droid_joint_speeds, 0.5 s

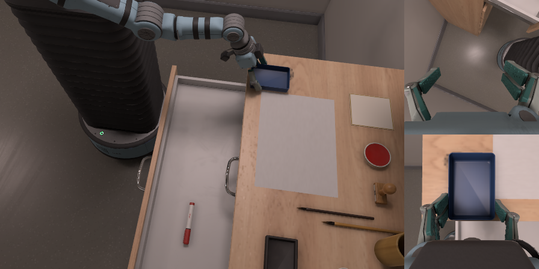R joints 52 -5 43 -5 -67 4, 634 -165 198, 47 0 -88, 0 -100 0, 89. L joints 56 7 67 18 -115 118, 546 220 313, 15 -20 -97, -90 -43 -5, 120. Torso joints 382. Camera 520 -839 1108, -5 42 -90, 99 14 1

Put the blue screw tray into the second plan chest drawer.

[-0.20, 0.04, 0.73, 0.03, -0.53, -0.09, 0.34, 0.00, 0.00, 0.01, 0.00, 0.00, 0.00, 0.00, 0.000]
